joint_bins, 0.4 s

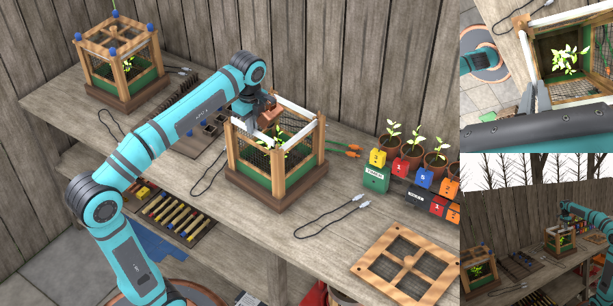R joints 9 -13 94 0 99 84, 500 -70 1137, 0 0 -100, 100 -6 0, 7. Base. Camera -481 -971 2298, 51 52 -69, 66 -75 -9

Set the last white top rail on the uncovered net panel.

128 127 131 128 126 130 0 128 128 128
